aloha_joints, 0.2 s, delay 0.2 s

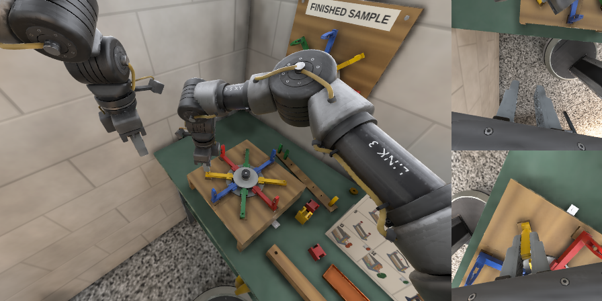R joints 99 -15 -116 66 -67 19 -89, 536 66 147, 0 0 -100, 99 -14 0, 11. L joints 129 31 -113 120 -71 28 118, 450 213 336, 0 0 -100, -86 -51 0, 24. Torso joints 822. Base. Head 0 47. Camera 130 0 668, 68 0 -73, 0 -100 0
[2.259, 0.533, -1.980, 2.094, -1.243, 0.488, 2.061, 0.21, 1.736, -0.261, -2.023, 1.158, -1.175, 0.338, -1.552, 0.10, 0.822, 0.000, 0.000, 0.000, -0.001, 0.822]

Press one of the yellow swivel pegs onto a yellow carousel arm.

[2.258, 0.532, -1.981, 2.091, -1.243, 0.488, 2.058, 0.21, 1.714, -0.266, -2.036, 1.143, -1.163, 0.328, -1.557, 0.00, 0.822, 0.000, 0.000, 0.000, -0.001, 0.822]
